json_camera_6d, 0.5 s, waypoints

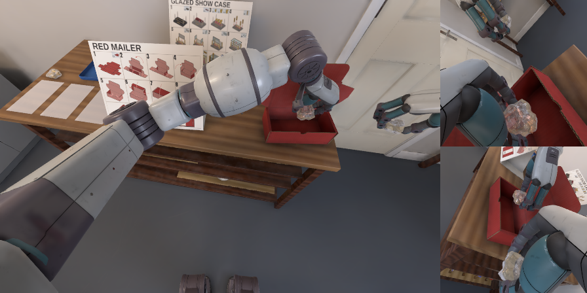R 533 -65 527, 10 37 93, -89 -38 25, 45, tips 21 23 153, 30 86 155, 6 92 154. L 304 -131 604, 1 22 98, -100 -3 2, 44, tips 21 -22 153, 29 -89 154, 6 -84 155. Base. Camera 1343, 0 -54 -84
{"right": {"position": [0.533, -0.065, 0.527], "rotation": [-0.444, 0.848, -0.290, -0.891, -0.383, 0.245], "gripper": 0.045, "thumb": [0.021, 0.023, 0.153], "index": [0.030, 0.086, 0.155], "middle": [0.006, 0.092, 0.154]}, "left": {"position": [0.304, -0.131, 0.604], "rotation": [-0.031, 0.975, -0.219, -0.999, -0.029, 0.016], "gripper": 0.044, "thumb": [0.021, -0.022, 0.153], "index": [0.029, -0.089, 0.154], "middle": [0.006, -0.084, 0.155]}, "base": [0.000, 0.000, 0.000]}

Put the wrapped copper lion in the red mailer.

{"right": {"position": [0.533, -0.065, 0.527], "rotation": [-0.444, 0.848, -0.290, -0.891, -0.383, 0.245], "gripper": 0.030, "thumb": [0.022, 0.042, 0.150], "index": [0.030, 0.076, 0.152], "middle": [0.007, 0.086, 0.153]}, "left": {"position": [0.303, -0.102, 0.636], "rotation": [-0.032, 0.938, -0.346, -0.999, -0.027, 0.019], "gripper": 0.029, "thumb": [0.023, -0.042, 0.150], "index": [0.030, -0.077, 0.151], "middle": [0.005, -0.077, 0.153]}, "base": [0.000, 0.000, 0.000]}
